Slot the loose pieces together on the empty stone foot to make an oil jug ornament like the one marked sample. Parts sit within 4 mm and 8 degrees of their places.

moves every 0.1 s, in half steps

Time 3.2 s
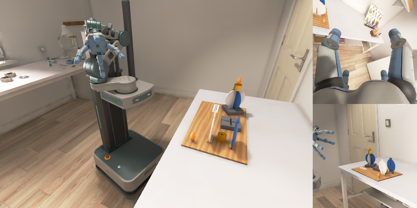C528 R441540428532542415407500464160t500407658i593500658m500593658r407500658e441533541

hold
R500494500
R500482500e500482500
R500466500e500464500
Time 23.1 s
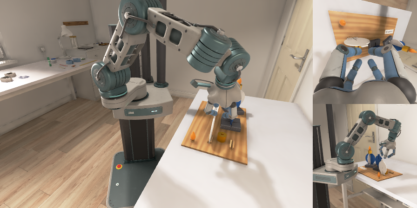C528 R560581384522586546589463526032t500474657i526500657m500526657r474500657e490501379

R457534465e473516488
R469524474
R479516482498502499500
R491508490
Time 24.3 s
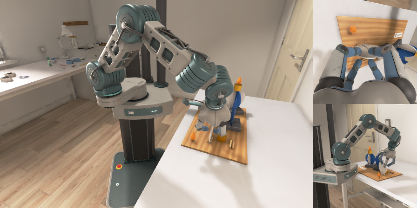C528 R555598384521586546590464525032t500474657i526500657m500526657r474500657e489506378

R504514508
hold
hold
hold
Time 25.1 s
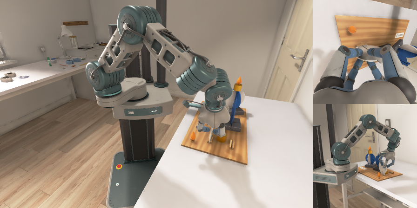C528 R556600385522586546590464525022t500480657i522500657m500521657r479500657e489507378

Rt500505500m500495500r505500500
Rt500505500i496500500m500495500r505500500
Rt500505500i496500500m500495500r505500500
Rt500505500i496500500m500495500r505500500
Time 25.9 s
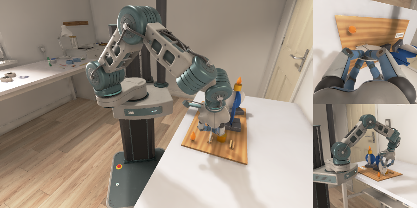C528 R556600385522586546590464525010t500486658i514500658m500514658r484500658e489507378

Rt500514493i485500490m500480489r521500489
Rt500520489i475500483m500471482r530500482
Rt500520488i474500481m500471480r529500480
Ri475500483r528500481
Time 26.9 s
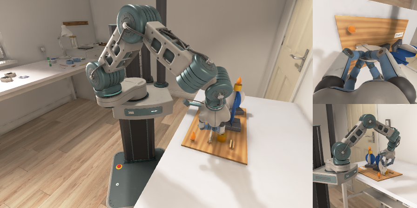C528 R556597385522586546590464525004t500488657i512500656m500511657r488500657e489506378

R499458502499506504500
R501450503498514506500
R505444510495524507500
R509442516493530506500
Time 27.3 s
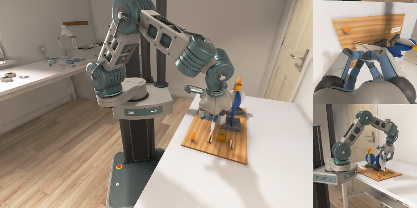C528 R557587386524588541594468514004t500488657i512500656m500511657r488500657e485500382

R513444522493534506500
R516450525495536507500
R519456528495536507500
R521458531493536506500
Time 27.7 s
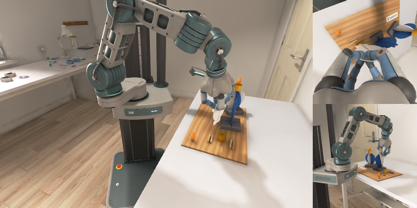C528 R560578390528591531596472493004t500488657i512500656m500511657r488500657e480493391

R522462534494536504500
R522466534495536502500
R522468534496536500500
R523468536496536499500
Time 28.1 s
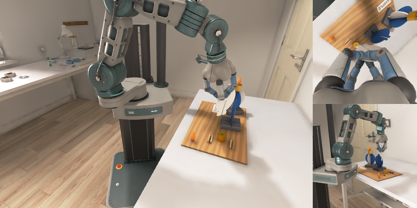C528 R565569398534592518590474465004t500488657i512500656m500511657r488500657e477489399

R525470537496536499500
R525474537496536499500i475500483m499472481r528500481
R525476537499538497500m499472481
R526476539498538495500m499472481
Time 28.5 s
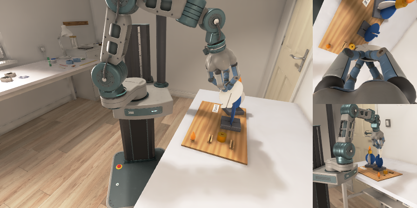C528 R571564405539592507577472442004t500488657i512500656m500511657r488500657e475487404

R526476539498536495500m499472481
R527478542498536493500m498472481
R529478543499536491500m498472481e515506523
R528478545499536491500m498472481
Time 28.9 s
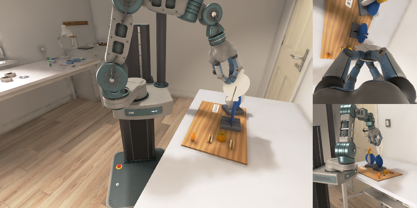C528 R577559414543590495557468425004t500488657i512500656m500511657r488500657e478487408

R528482545499534491500m498472481
R530488545500532489500m498472481e538500518
R528496540499526491500m498472481e539498514
R522504534501522492500m498472481e536500513
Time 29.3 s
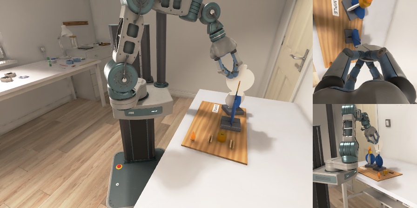C528 R583557422547587485538465414004t500488657i512500656m500511657r488500657e485488411

R514512520500516494500m498472481
R505514508500508496500t499518489m498472481
R501510503t499518489m498472481
R499504502500502500500t499518489m498472481
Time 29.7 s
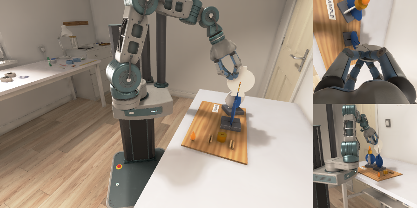C528 R584559424548586483532464412004t500488657i512500656m500511657r488500657e488488413

Rt499518489m498472481
Rt499518489m498472481
Rt499518489m498472481
R500502500498500499500t499518489m498472481
R498508499496504500500t499518489m498472481
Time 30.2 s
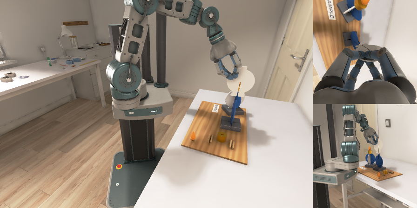C528 R584559424548586482531464412004t500488657i512500656m500511657r488500657e488488413

R498518499496506500500t499518489m498472481
R500530500t499518489m498472481e515498501
R500544500t499518489m498472481
R500558500t499518489m497472481
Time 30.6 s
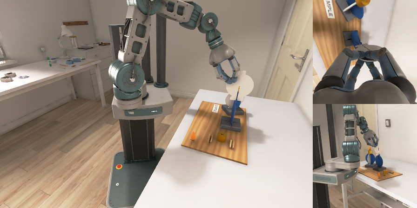C528 R584566424547586479529463412004t500488657i512500656m500511657r488500657e491489414

R498562499t499518489m497472481
R498556499t499518489m497472481
R500538500t499518489m497472481
R500518500t499518489m497472481
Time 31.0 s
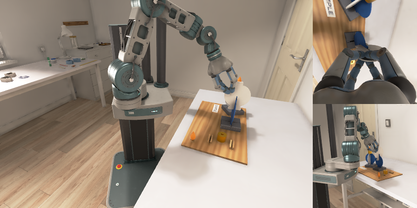C528 R584577424547586479529462412004t500488657i512500656m500511657r488500657e494490416

Rt499518489m497472481
Rt499518489m497472481
Rt499518489m497472481
Rt499518489m497472481
R500500500501500503500t499518489m497472481
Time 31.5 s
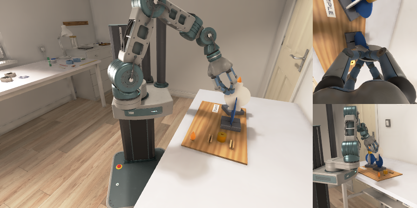C528 R584578424547586479529463412004t500488657i512500656m500511657r488500657e494490416

R500504500t499518489m497472481
R500506500t499518489m497472481
R500508500t499518489m497472481
R500508500t499518489m497472481
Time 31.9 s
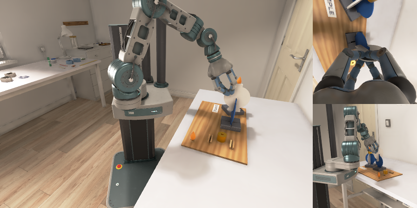C528 R584579424546586479529463412004t500489657i512500656m500511657r488500657e495491416

R500510500t499518489m497472481
R498508499t499518490m497472481
R498508499t499518490m497472481
R500508500t499518490m497472481r529500481
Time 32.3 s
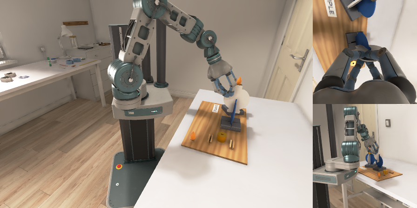C528 R584581424546586479529463412004t500488657i512500656m500511657r488500657e495491416

R500510500t499518489m497472481
R500510500t499518489m497472481
R500510500t499518489m497472481
R500512500t499518489m497472481r529500480
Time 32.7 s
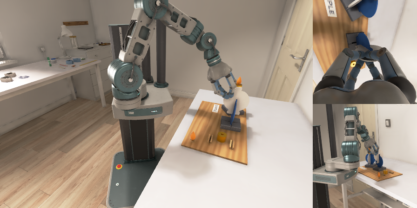C528 R584583424546586479529463412004t500488657i512500656m500511657r488500657e496492417

R500512500t499518489m497472481
R498510499t499518489m497472481
R498510499t499518489m497472481
R500512500t499518489m497472481
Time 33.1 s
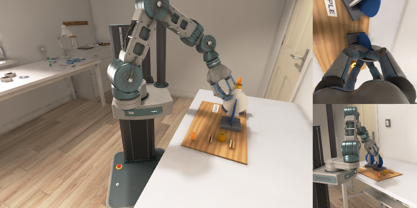C528 R584586424546586479529463412004t500488657i512500656m500511657r488500657e497492417

R500512500t499518489m497472481
R500510500t499518489m497472481
R499510502t499518489m497472481
R499512502t499518489m496472481
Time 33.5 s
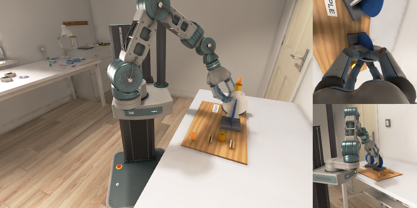C528 R584588424546586479529463412004t500489657i512500656m500511657r488500657e498493418

R500512500t499518489m496472481
R500510500t499518489m496472481
R500510500t499518489m496472481
R500512500t499518489m496472481
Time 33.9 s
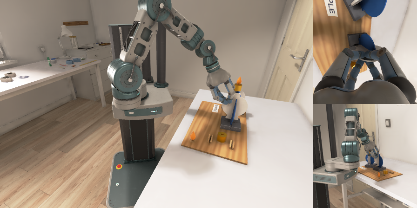C528 R584590424546586479529463412004t500489657i512500656m500511657r488500657e499493418

R500512500t499518489m496472481
R498510499t499518489m496472481
R498510499t499518489m496472481
R500510500t499518489m496472481
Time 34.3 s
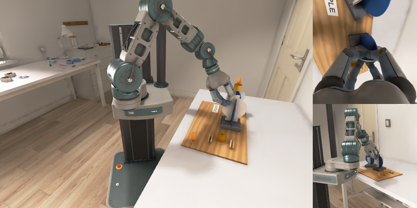C528 R584593424546586479529463412004t500489657i512500656m500511657r488500657e500494419

R500510500t499518489m496472481
R500510500t499518489m496472481
R500510500t499518489m496472481
R500510500t499518489m496472481
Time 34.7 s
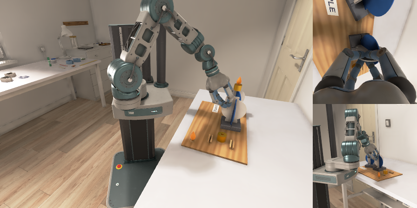C528 R584595424546586479529463412004t500489657i512500656m500511657r488500657e501495419

R500508500t499518489m496472481
R500508500t499518489m496472481
R500510500t499518489m496472481
Rt499518489m496472481
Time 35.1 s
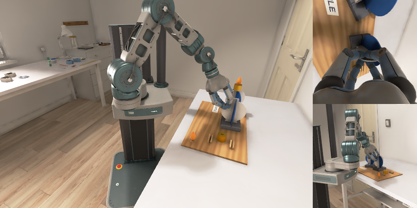C528 R584597424546586479529463412004t500489657i512500656m500511657r488500657e502496420

Rt499518489m496472481
Rt499518489m496472481
Rt499518489m496472481
Rt499518489m496472481
Rt499509496i487500493m498485492r515500492
Rt500501500i501500500m500500501r500500499
Rt500498500i502500500m500502500r498500500
Rt500496499i504500499m500504499r496500499
Rt500490499i509500500m500510499r490500500
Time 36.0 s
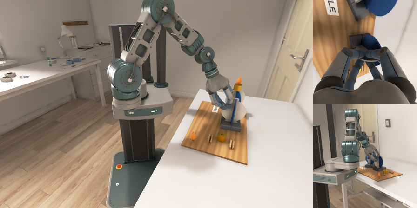C528 R584597424546586479529463412011t500485657i516500656m500515657r484500657e502496420

Rt500489500i512500501m500512500r489500500
Ri508500501m500509500r492500500
Rt500498501i502500501m500503501r497500501
hold
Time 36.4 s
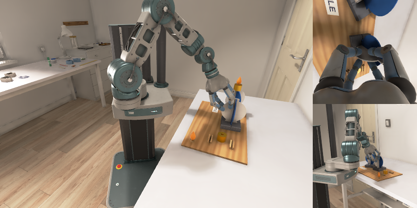C528 R584597424546586479529463412029t500476657i524500657m500524658r475500658e502496420

Rm500499500r501500500
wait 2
R490484503t500488500i512500500m500512500r489500500
R481468506r488500500
R466456507501500503500
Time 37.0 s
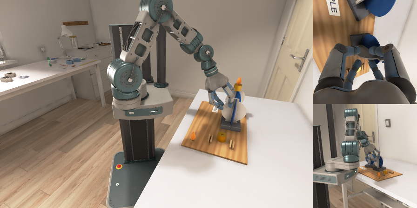C528 R582594425546586480529463412045t500468658i532500658m500531657r469500657e499494419

R455456501500496504500e458466476
R443480475502492507500e455468466
R438512449503488510500
R447536429505486510500
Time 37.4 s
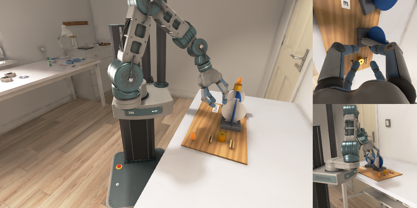C528 R571590420543588483536466413052t500464658i536500658m500536657r464500657e490488413

R467546422505486510500
R487548419504486512500
R497546422505486510500
R501538432504488508500
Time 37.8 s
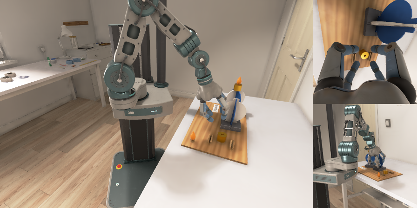C528 R567599406539592489546471416052t500464658i536500658m500536657r464500657e490490407

R503530446502492505500
R500520460501494503500
R498512471
R497506486
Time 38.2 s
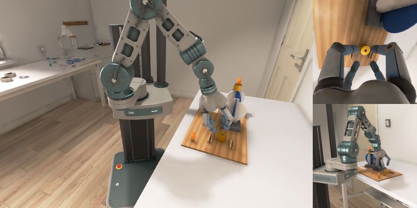C528 R566605395536593493552474418052t500464658i536500658m500536657r464500657e494492402

R499502497500500500500
hold
hold
hold
R509516499
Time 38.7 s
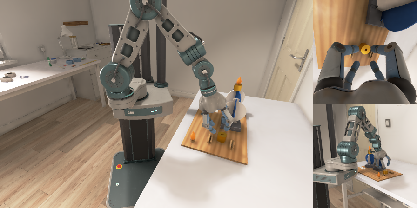C528 R566605394536593493552474418052t500464658i536500658m500536657r464500657e494492402

R518534498500498500500
R522548498
R520550499
R513540499
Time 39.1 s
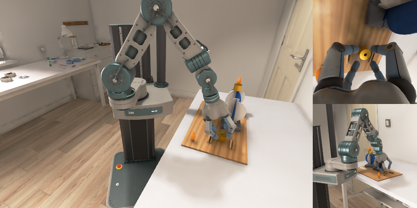C528 R570614394536593494553474419052t500464658i536500658m500536657r464500657e503496401

R510526497
R504512500
hold
R500500500
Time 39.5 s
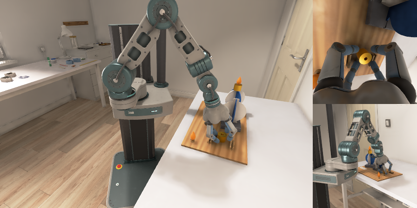C528 R572618394536593494552474419052t500464658i536500658m500536657r464500657e506498401

hold
hold
Rt500505500i495500500m500495500r505500500
hold
Rt500505500i495500500m500495500r505500500
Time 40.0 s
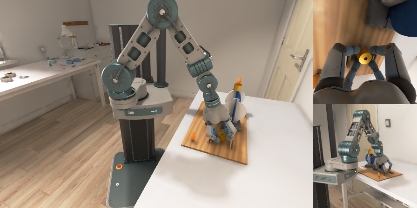C528 R572618394536593494552474419044t500469658i532500658m500532657r468500657e506498401

Rt500505500i495500500m500495500r505500500
Rt500505500i495500500m500495500r505500500
Rt500505500i495500500m500495500r505500500
Rt500501500i495500500m500499500r505500500
Rt500502499i497500499m500497499r503500499
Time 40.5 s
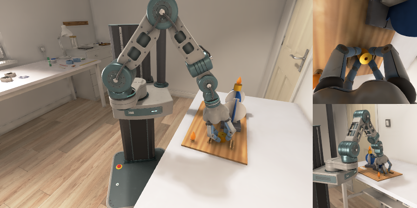C528 R572618394536593494552474419036t500473658i527500658m500528658r472500658e506498401

Rt500505498i493500497m500492497r507500497
Rt500509497i489500495m500487495r512500495
Rt500509496i488500494m500486494r513500494
Ri488500495m500487495
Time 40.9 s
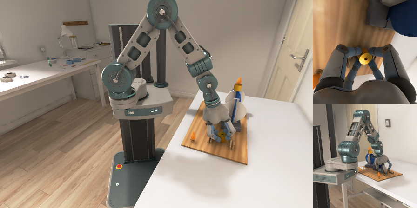C528 R572618394536593494552474419034t500474657i526500657m500527657r473500657e506498401

hold
hold
R500486500
R500470500
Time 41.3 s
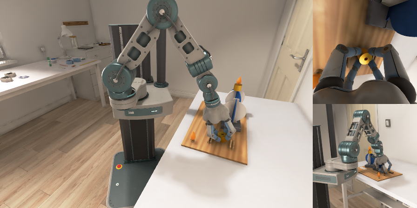C528 R572617394536593494552474419034t500474657i526500657m500527657r473500657e505498401

R504452501
R511438504
R526422510501500503500
R538414514
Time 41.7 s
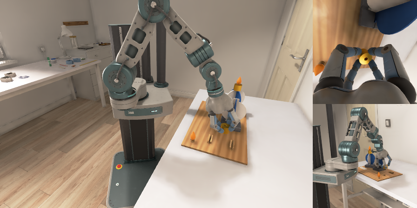C528 R574604395536593494553474419034t500474657i526500657m500527657r473500657e499493402

R549414524501500503500
R553418535
R556424546501500503500
R552430555
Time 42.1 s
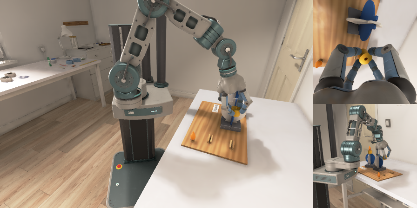C528 R585586401534594495553476419034t500474657i526500657m500527657r473500657e499490404

R544440567
R533450572
R520468567501500503500
R511486557
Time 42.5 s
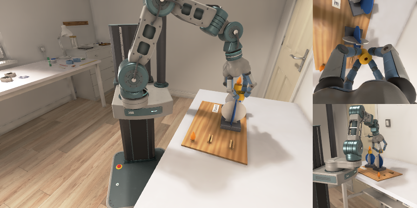C528 R592576416533594495553477419034t500474657i526500657m500527657r473500657e503489409

R505504538
R501514522
R498514506
hold
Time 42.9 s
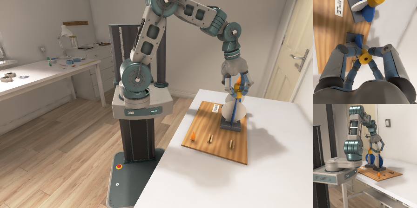C528 R593578421533594495553477418034t500474657i526500657m500527657r473500657e505490411

R500500500
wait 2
R498500499
R496502499
R496506499
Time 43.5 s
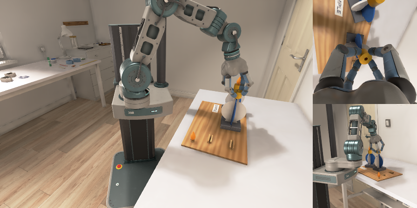C528 R592578421533594495553477418034t500474657i526500657m500527657r473500657e505490411

R498508499
R500510500
R500510500
R500510500
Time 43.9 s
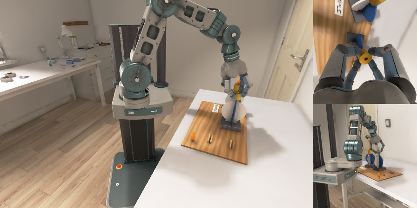C528 R592580421533594495553477419034t500474657i526500657m500527657r473500657e506490411

R500512500
R500512500
R500510500
R500508500
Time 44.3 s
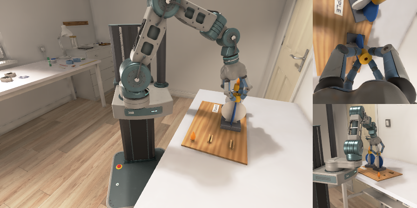C528 R592582421533594495553478419034t500474657i526500657m500527657r473500657e507491411

R500510500
R500508500
hold
hold
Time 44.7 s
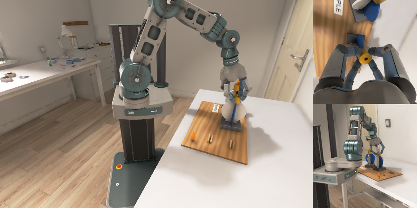C528 R592584421533594495553477419033t500474657i526500657m500527657r474500657e507491411

Rt500505498i492500497m499490496r509500496
Rt500502499i497500499m500497499r503500499
Rt500499500i501500500m500501500r499500500
Rt500497500i503500500m500503500r497500500
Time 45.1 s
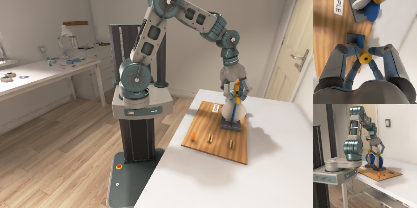C528 R592584421533594495553477419036t500473657i527500657m500528658r472500657e507491411

Rt500495500i505500500m500505500r495500500
Rt500492500i508500500m500508500r492500500
Rt500494500i506500500m500505500r494500500
Rt500497500r497500500
